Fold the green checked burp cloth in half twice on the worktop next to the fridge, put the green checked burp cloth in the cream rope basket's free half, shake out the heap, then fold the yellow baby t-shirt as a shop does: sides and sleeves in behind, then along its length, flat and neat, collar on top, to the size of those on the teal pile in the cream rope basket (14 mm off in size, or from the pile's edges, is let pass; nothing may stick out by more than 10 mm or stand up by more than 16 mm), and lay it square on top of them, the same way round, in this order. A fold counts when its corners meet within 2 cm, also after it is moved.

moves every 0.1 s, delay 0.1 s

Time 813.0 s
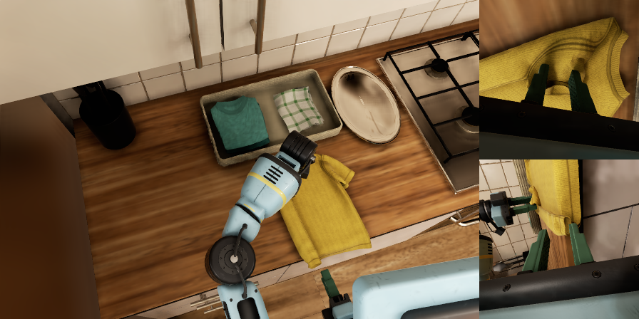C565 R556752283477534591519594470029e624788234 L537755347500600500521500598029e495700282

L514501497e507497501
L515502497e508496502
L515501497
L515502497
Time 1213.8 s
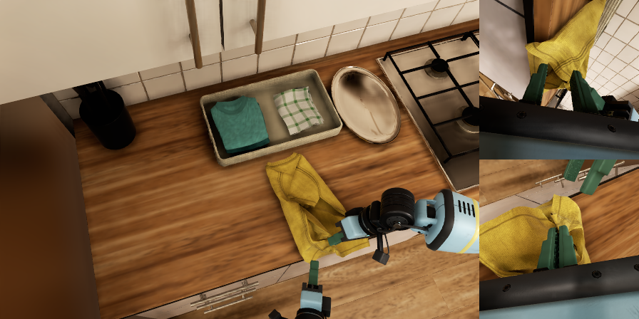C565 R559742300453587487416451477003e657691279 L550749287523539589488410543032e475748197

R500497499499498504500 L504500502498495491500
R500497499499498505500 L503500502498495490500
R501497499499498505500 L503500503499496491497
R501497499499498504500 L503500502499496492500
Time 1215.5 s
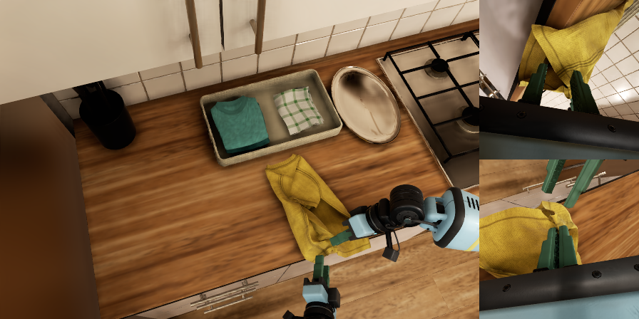C565 R560739299444581482423441474003e662695280 L555749290523540589456423546034e483756202

L504502507
L502502508500500500503
L502502509500500500500
L501502511
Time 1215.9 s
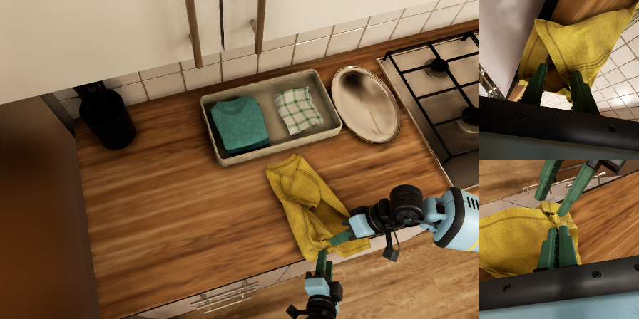C565 R560739299444581482423441474003e662695280 L558750294526542587454426549037e485756205

L499502511
L498502509
L499502507
L499502505
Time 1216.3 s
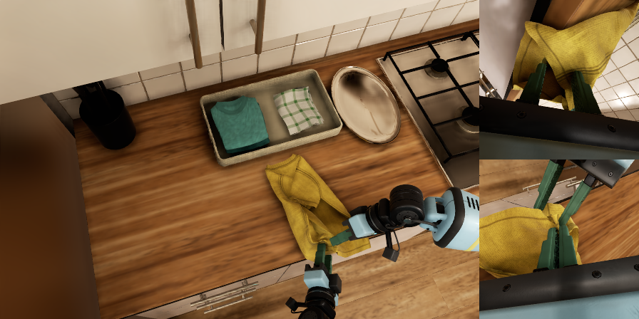C565 R560739299444581482423441474003e662695280 L558751298526542587453427549036e486756207

hold
hold
L500500500500500500491
hold
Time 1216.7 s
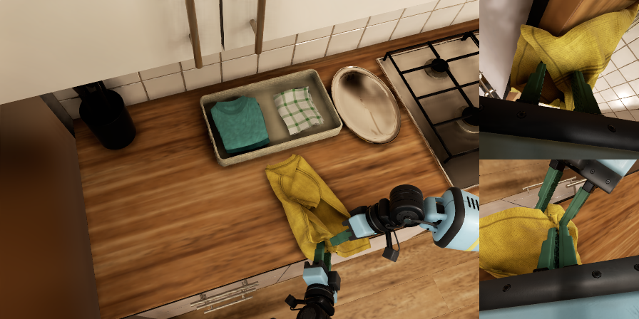C565 R560739299444581482423441474003e662695280 L558752299526542587453427549036e487756207

hold
hold
L500500500500500500492
hold
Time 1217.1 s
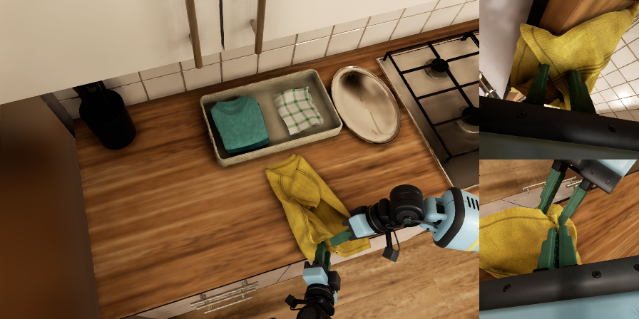C565 R560739299444581482423441474003e662695280 L558752299526542587453427549021e487756207

hold
hold
L500500500500500500492
hold
hold
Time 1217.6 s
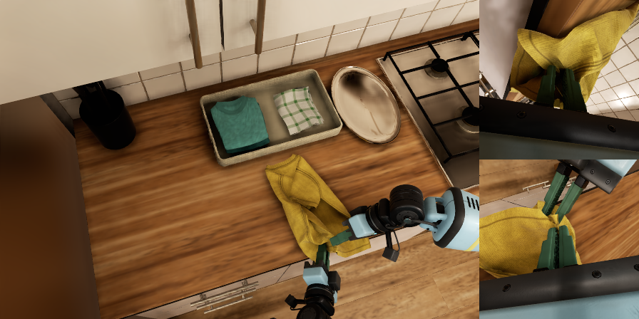C565 R560739299444581482423441474003e662695280 L558752299526542587453426549012e487756207

hold
L500500500500500500495
hold
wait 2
L500500500500500500497
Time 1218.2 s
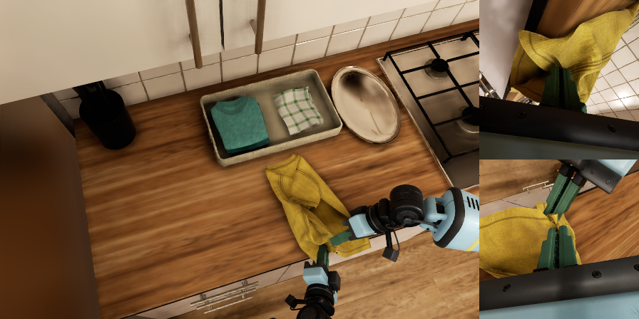C565 R560739299444581482423441474003e662695280 L558752299526542587453426549003e487756207

hold
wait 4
L497498498500500501500
R498500500 L495496496500501502500
R497501499 L493494494500501503500
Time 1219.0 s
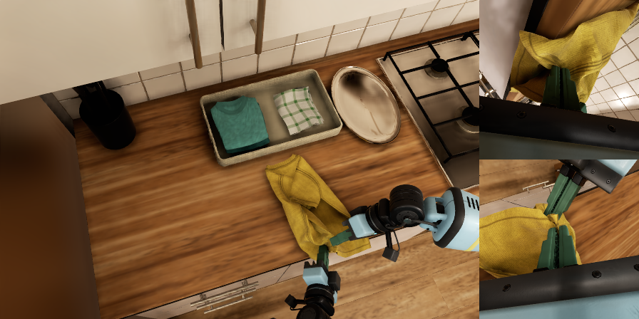C565 R560739299444581482423441474003e662695280 L558751299526542587454426549002e486756207

R496503498 L492494493500502503500
R495504498499499500500 L491494493500502503500
R494504498 L490494493500502503500e488489493
R494504499 L489496493500502503500e488489492
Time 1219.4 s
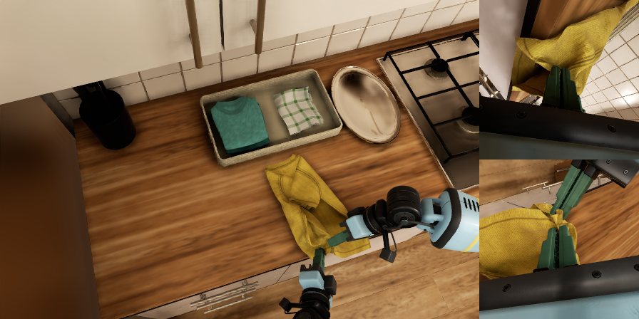C565 R558740299444581481423441474003e660696280 L554749296526543586458424550002e482753204

R495504499 L490497494500502503500e489491491
R495506498501500499500 L490499495501502504500
R494506498 L489499495501503504500
R494507498501500498500 L489501495500503504500
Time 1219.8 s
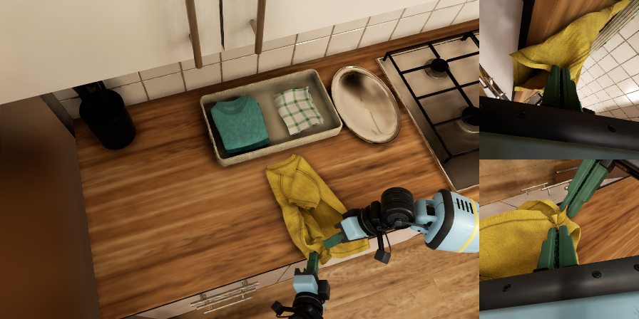C565 R556742298445581481423442474003e658696280 L549747294526544586464422551002e478749201

R494508498501500497500 L488500495500503504500
R494509498501500497500 L488501495500503504500
R493511498501500498500 L488501496501503504500
R493512499501500498500 L488502495501503505500
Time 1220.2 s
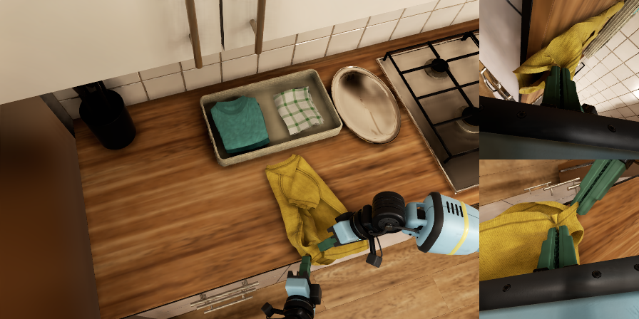C565 R553745297448583482421444473003e654697280 L545748292527545585470420552002e473746196

R493513499501500497500 L487502495500503505500
R494512499501500497500 L488501496500503504500
R496511499501500497500 L489502496500503503500
R498510500 L492501497501502502500
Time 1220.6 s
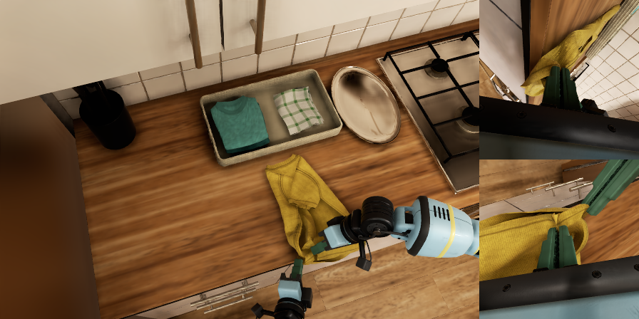C565 R549750296450585482420447472003e649698280 L539749290528547584479418553002e470743191

R499507501501501498500 L494500498501501502500
R500505501 L496499499
L497499499500500500500
R502502502
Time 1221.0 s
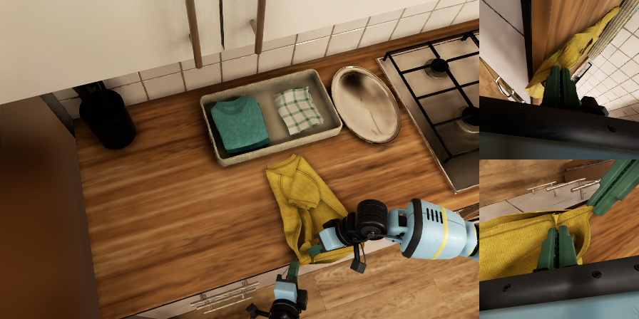C565 R548753295452586483419449473003e647699279 L537750289529547583483417553002e469742189

hold
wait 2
R500500500500500500500
hold
hold
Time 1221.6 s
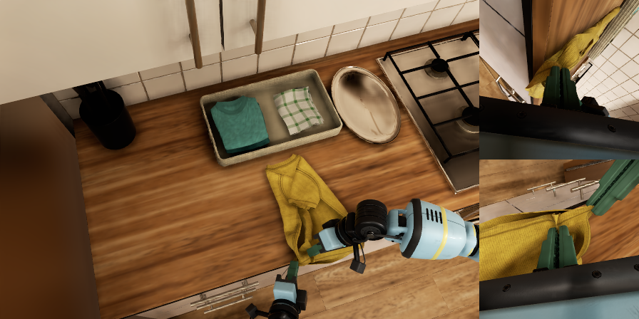C565 R547753295452586483419448473003e647699279 L537750289529548583483417554002e469741189

L499498500
R502501501501500499510
R502501501501500499507
R501501501500500500508
R500500501500500500500
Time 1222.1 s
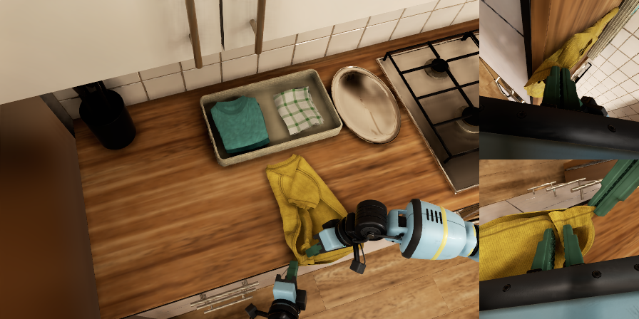C565 R547753295452586483419449473013e647699279 L537750289529547583482417553002e468741189

R501501502501500499514
hold
R500499500
R499498500
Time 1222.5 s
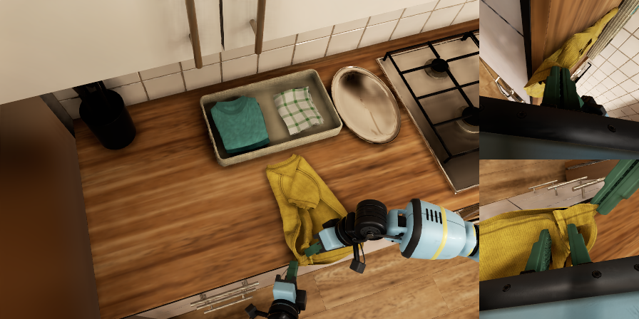C565 R548753296452586483418449472024e647699279 L537749289529547583482417553002e469741189

R499498500
R501494500
R505488501500500500503
R510484503
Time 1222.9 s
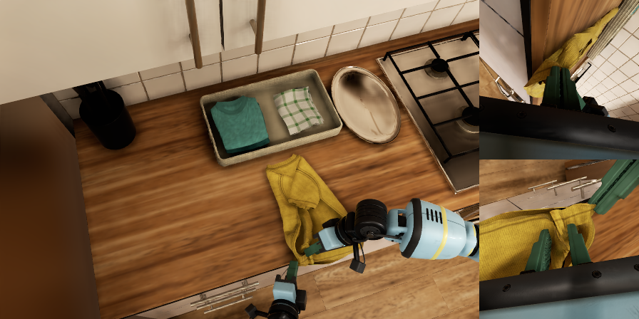C565 R548752296452586483418449472024e647698279 L537750289529547583482417553002e469741189

R514483504500501500500
R518485506500502501500
R521489506500504501503
R524492507499505502500
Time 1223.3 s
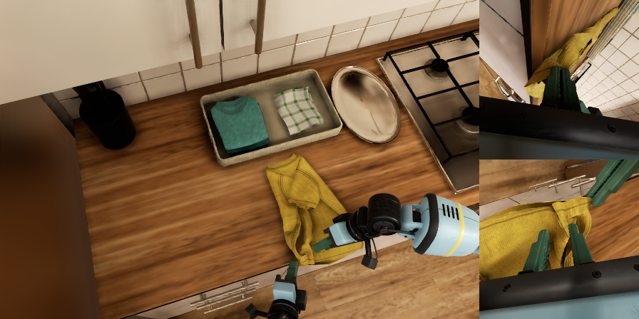C565 R553745297452586484418449473027e653694279 L537749289529547583482417553002e469741189

R526492508500504502500
R527493509500504502500
R528494508500504502504
R528496507499505502500
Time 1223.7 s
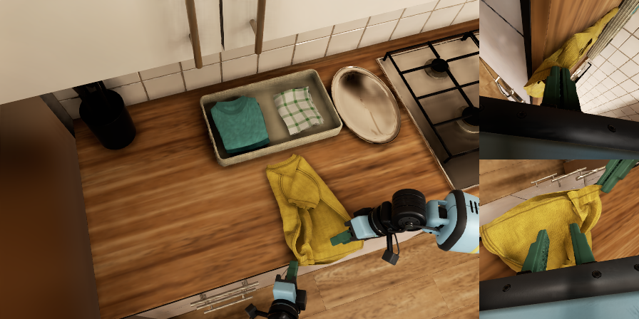C565 R565741301448585488418447479030e665693280 L537750289529547583482417553002e469741189

R527498507499505502500
R525500506500506503500
R525501505500507505500
R526503504499508505500e533501492
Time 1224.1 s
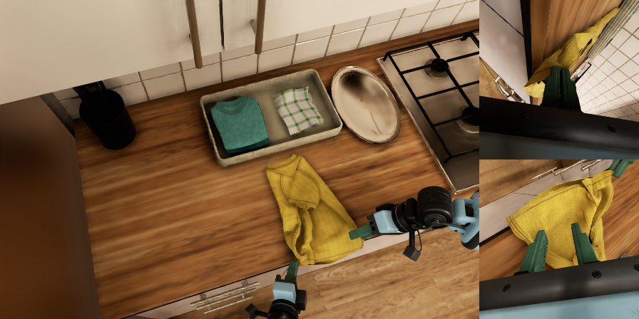C565 R576740304444582492419443486034e679693278 L537750289529547583482417553002e469741189

R526505502499508505500
R523505501500507505500
R521507501500507504500
R516506500499505503500
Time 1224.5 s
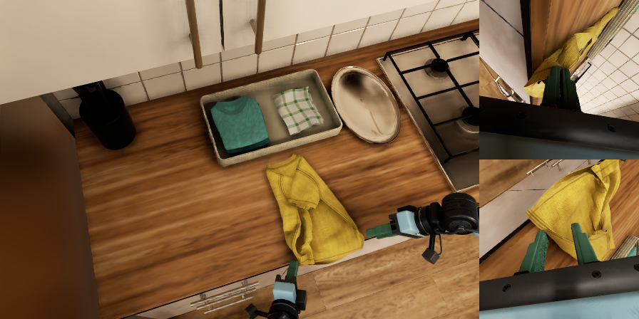C565 R588742305437577498423437496034e693695274 L537749289529547583482417553002e469741189

R511504500499503503500
R506502500500502501500
hold
R500500500500500500500
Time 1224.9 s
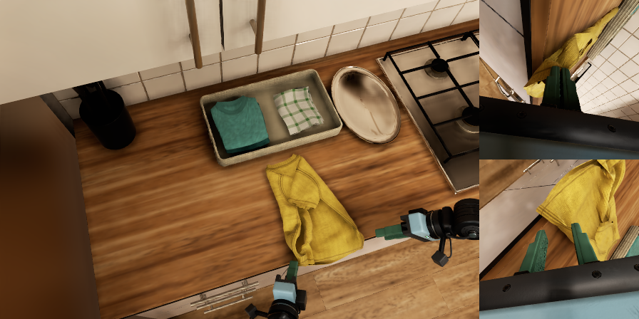C565 R593744305434575502425434501034e699697272 L537750289529547583482417553002e469741189

hold
R500500500
hold
hold
R497500501500498498500
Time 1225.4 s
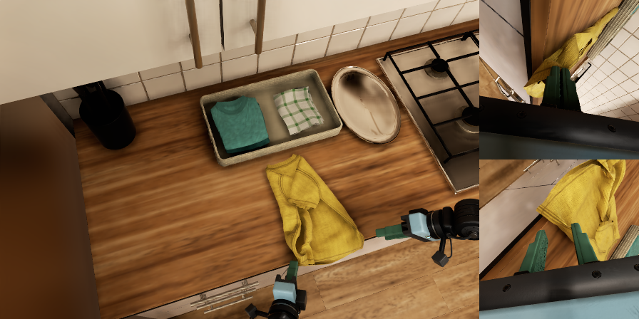C565 R593744305434575502425434501034e699697272 L537750289529547583482417553002e469741189

R494501502501496495500
R492502504501494492500
R491503505501493490500
R491504504502492490500
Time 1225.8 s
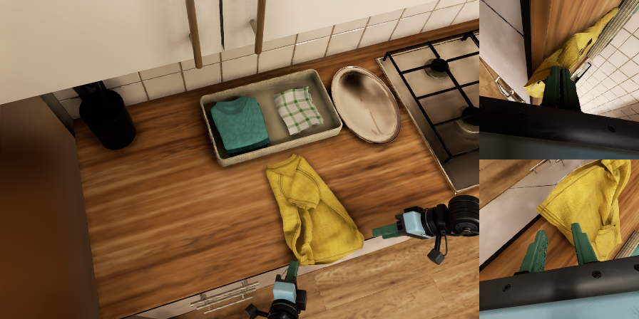C565 R591744306439579499421439496034e694695274 L537750289529547583482417553002e469741189

R491505504502492490500
R492505504501492490500
R493506503501492489500
R495507502501492489500
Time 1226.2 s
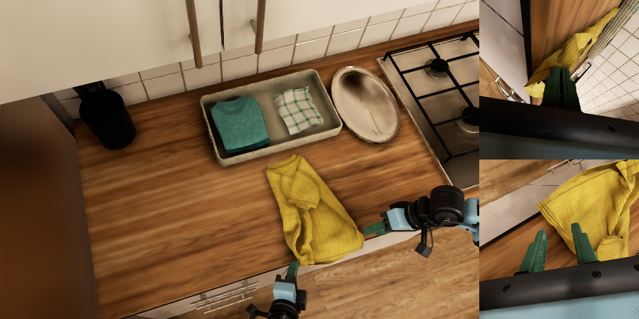C565 R587746308453588494413452485034e682693277 L537750289529547583482417553002e469741189

R496506501502492490500
R497507500502492490500
R497508500501493490500
R497510499501496494500
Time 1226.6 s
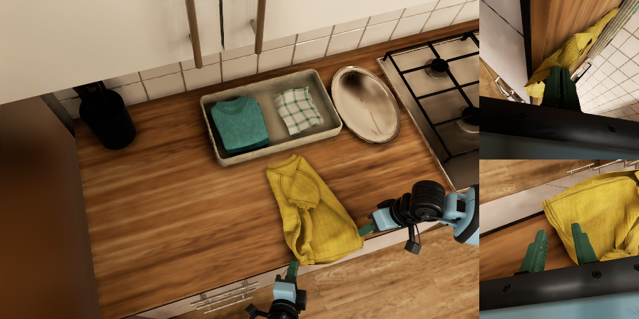C565 R585749309468594492410467473034e672692279 L537749289529547583482417553002e469741189

R497512499
R498513499
R498512499
R498510500
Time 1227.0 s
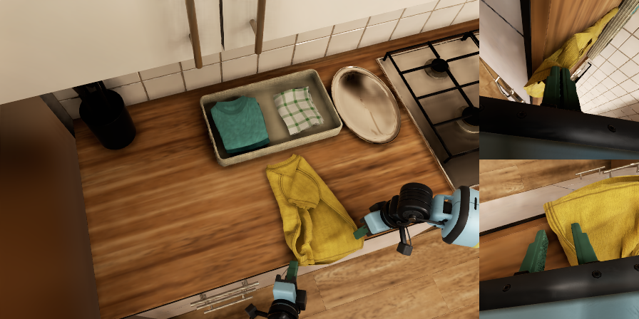C565 R584754308474596491409472469034e667693280 L537749289529547583482417553002e469741189

R499507500
R500504500
R500501500
hold
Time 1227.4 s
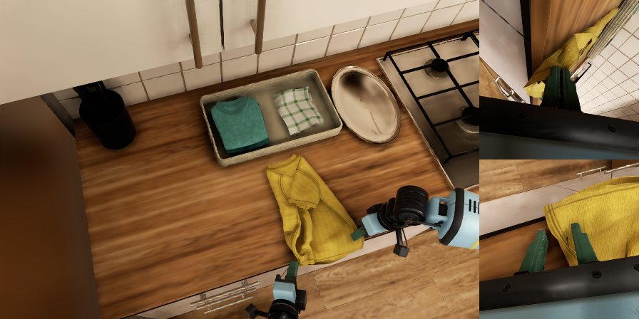C565 R583757308473596491409472469034e667695280 L537750289529547583482417553002e469741189

R500500500500500500492
hold
hold
hold
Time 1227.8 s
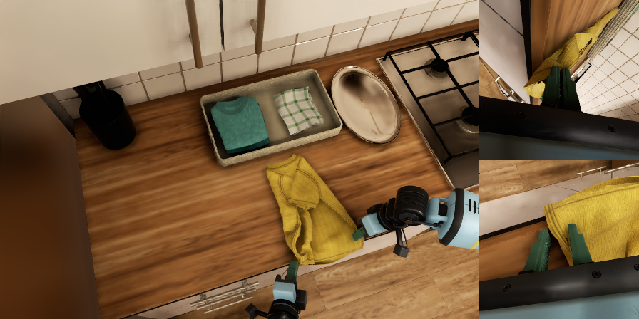C565 R583757308473596491409472469026e667695280 L537750289529547583482417553002e469741189

R500500500500500500492
hold
hold
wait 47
R500500500500500500492
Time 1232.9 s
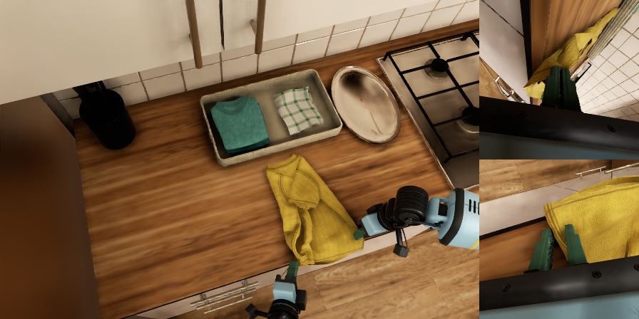C565 R583757308473596491409472469018e667695280 L537750289529547583482417553002e469741189

hold
hold
hold
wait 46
R500500500500500500496
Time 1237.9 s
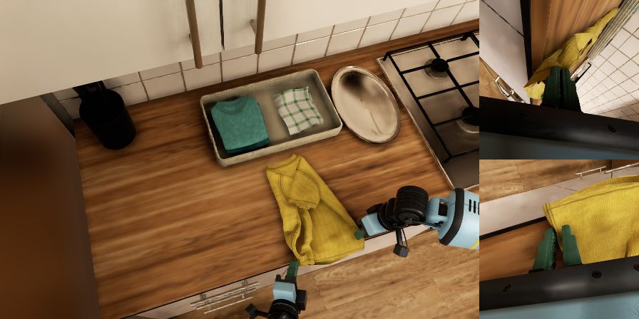C565 R583757308473596491409472469010e667695280 L537750289529547583482417553002e469741189

hold
hold
hold
R500500500500500500497
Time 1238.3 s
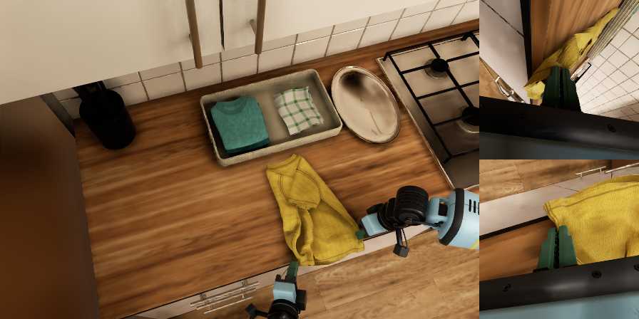C565 R583757308473596491409472469003e667695280 L537750289529547583482417553002e469741189

hold
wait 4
R500499500499499501500
R501497501499499502500
R502496501498499504500
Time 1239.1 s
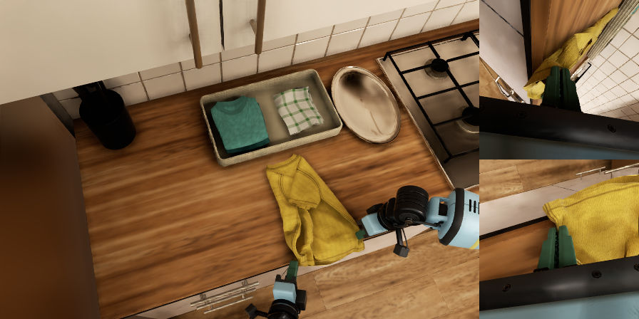C565 R583757308473596491409471469002e667695280 L537750289529547583482417553002e469741189

R502494501498498506500
R502493501498497507500
R503493501497497507500
R503493501497498507500e509503500
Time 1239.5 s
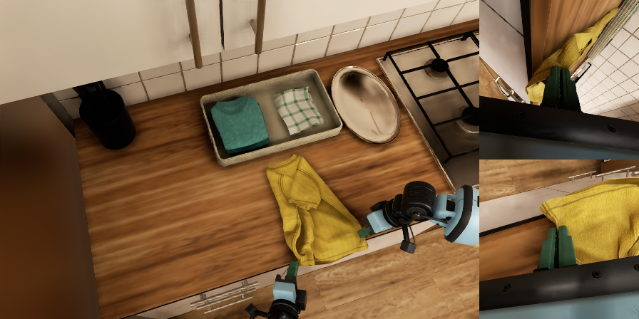C565 R584755309466593487413464467002e671696280 L537749289529547583482417553002e469741189

R502494501498498506500
R502495500498498505500
R501496500498499504500
hold
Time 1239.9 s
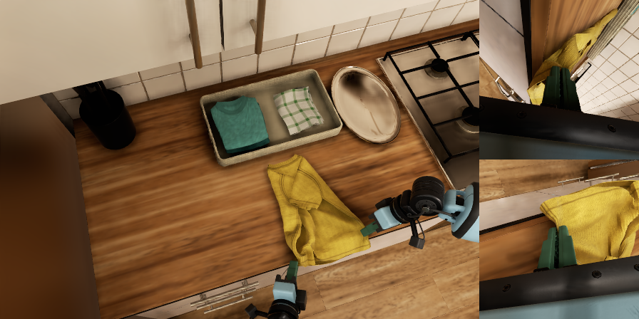C565 R585752309459590483417456466002e675698280 L537750289529547583482417553002e469741189

R500499500500500501500
R500500500
hold
hold
hold
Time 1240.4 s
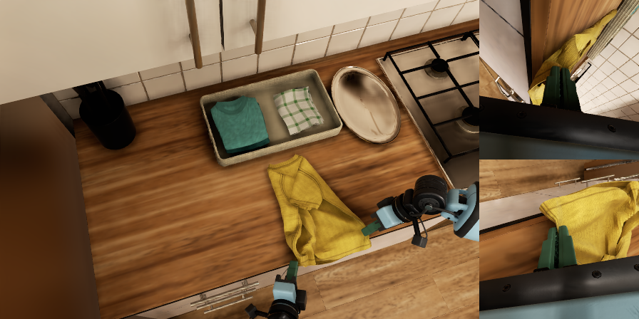C565 R585751309457588482419453466002e676698280 L537750289529547583482417553002e469741189

hold
L498500499500501500500
L497501498500502501500
L496501498501502501500
L495501499501502501500
L494501499500503501500
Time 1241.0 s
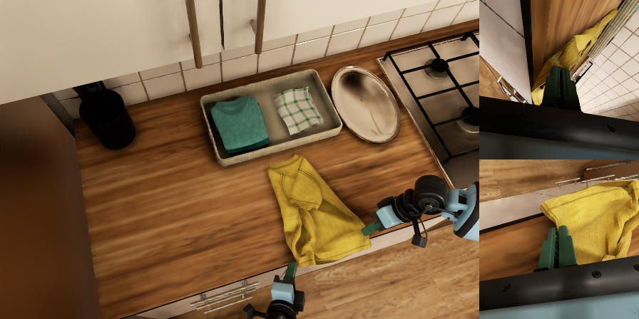C565 R585751309457588482419453466002e676698280 L536750288530547583484417553002e468740187

L495501498500503501500
L496501498501503501500
L496501498501503501500
L495501498500503501500
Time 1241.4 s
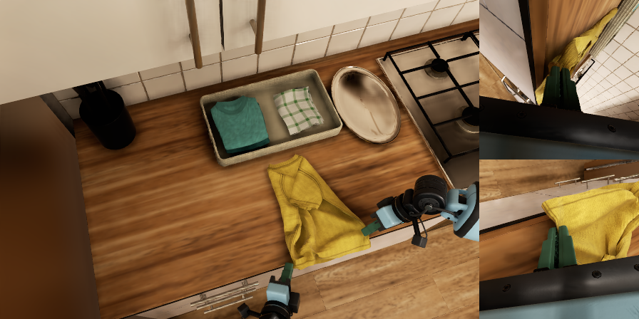C565 R585751309457588482419453466002e676698280 L534750288533547582488416553002e466739184

L495500498500503501500
L495501498500502501500
L495501498501502501500
L495501498501503501500
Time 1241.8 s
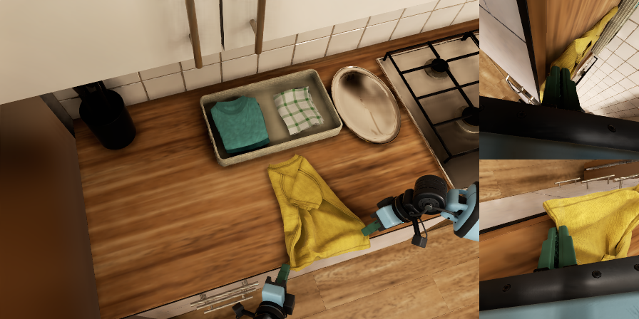C565 R585751309457588482419453466002e676698280 L531750287535547581491416553002e465737182

L495501498500503501500
L495501498500503501500
L495500499501503501500
L495501499501502501500
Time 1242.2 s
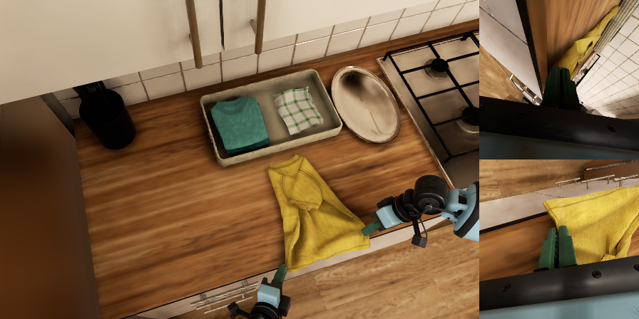C565 R585751309457588482419453466002e676698280 L529751286538547580494415553002e464735179

L496501498500502501500
L497501498500502501500
hold
hold
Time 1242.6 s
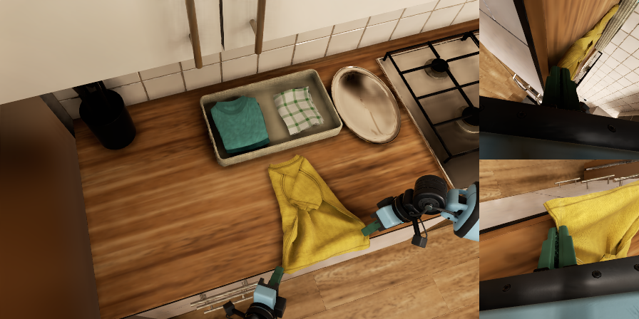C565 R585751309457588482419453466002e676698280 L527751285540547579497415552002e463734178

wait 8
L499500500
hold
hold
hold
hold
hold
L500502500
L500503501
L500504502
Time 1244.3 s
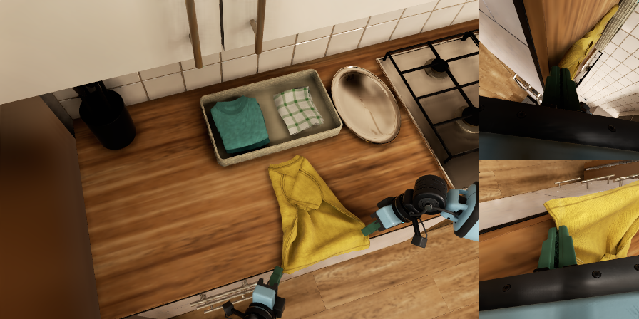C565 R585751309457588482419453466002e676698280 L527752285540547579497415552002e463734177

L500505502
L501505502
L501505502
L500503502
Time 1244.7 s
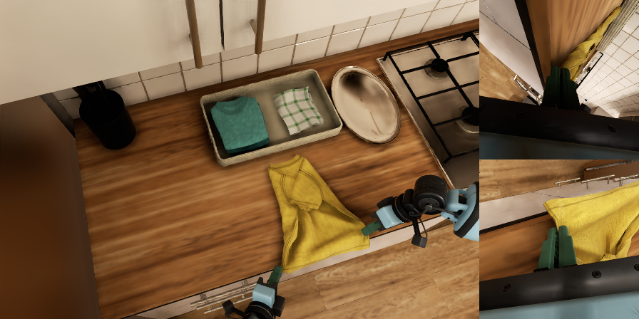C565 R585751309457588482419453466002e676698280 L527754286540547579497415552002e463735178

L500502502500500500510
L500501501500500500507
hold
hold
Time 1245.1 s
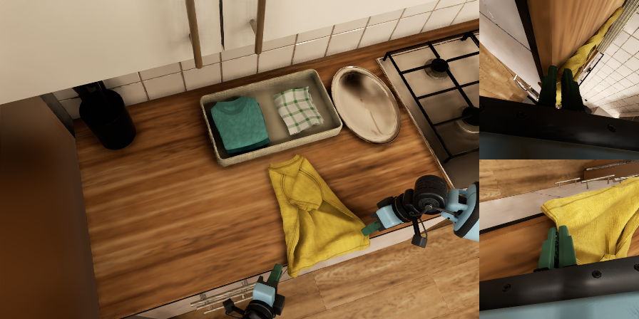C565 R585752309457588482419453466002e676698280 L527755287540547579497415552007e464735178

L500500500500500501508
hold
hold
hold
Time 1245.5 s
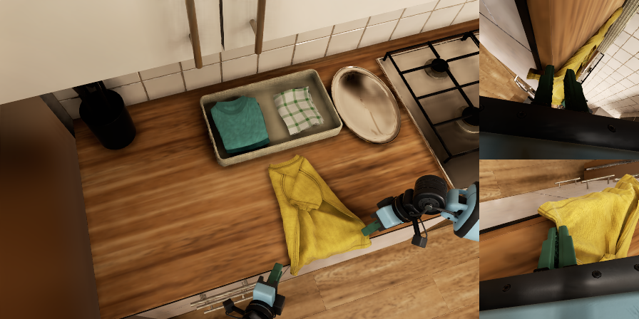C565 R585751309457588482419453466002e676698280 L527755287540547579498415552015e464735179

L500500500500500500504
hold
L499499499
L496497493
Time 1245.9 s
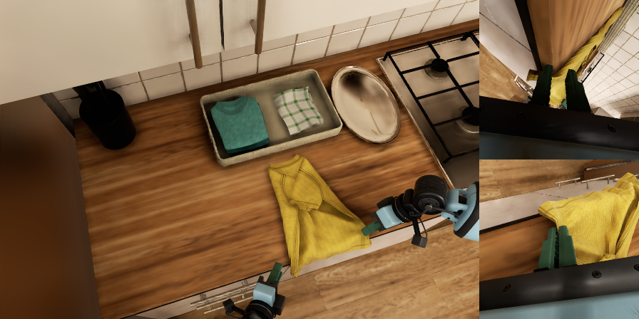C565 R585751309457588482419453466002e676698280 L527755287540547579498415552019e464735179

L494495488
L494492486
L494489487499502500496
L496485494498505503500
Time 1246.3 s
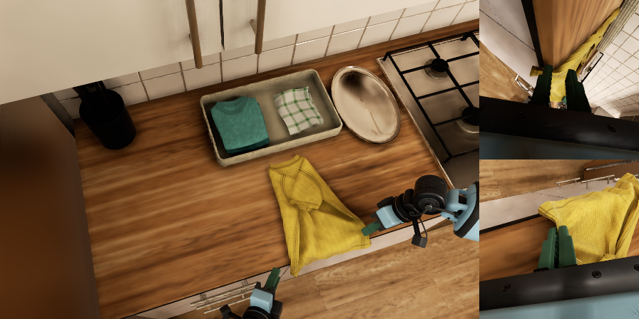C565 R585751309457588482419453466002e676698280 L525753283540547579498415552019e462733174

L499482501498508507497
L502481506497510508500
L503482508497511508497e502490521
L504487509497510507500
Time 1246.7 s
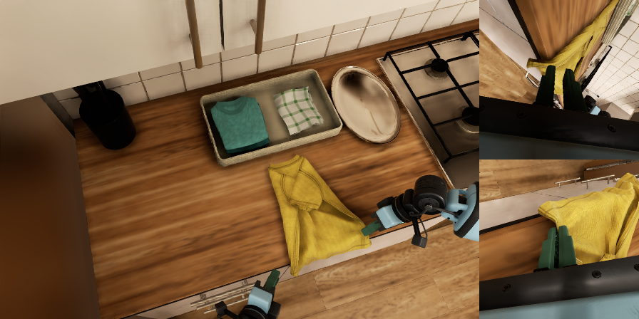C565 R585752309457588482419453466002e676698280 L524745282544553573511417555012e461728176

L505493510497509506500
L508499513498508505500
L510501517499507505500
L514502520499507505500
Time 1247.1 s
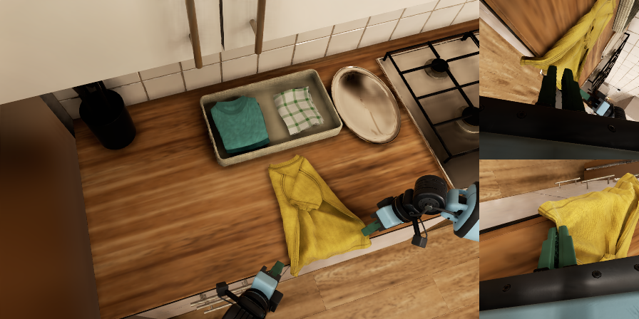C565 R585751309457588482419453466002e676699280 L527742287548560564526421555009e463726186

L516502521499506504503
L518502522499506504503
L518502522500506504495
L519503521499507505500
